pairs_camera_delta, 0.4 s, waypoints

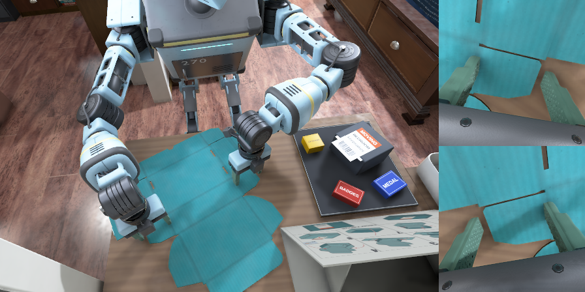R -179 225 713, 12 57 81, 85 -48 21, 72. L 86 89 793, 2 62 78, 86 -41 31, 72. Base. Camera 708, -7 -60 -80

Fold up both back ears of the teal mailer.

R: position x=+11 y=-5 z=+3 rotation rx=+0.3 ry=+0.3 rz=-0.4 grip=+1 | L: position x=-10 y=+5 z=-3 rotation rx=-0.1 ry=-0.4 rz=+0.3 grip=+1 | base forward=+0 left=+0 turn_left=+0.0
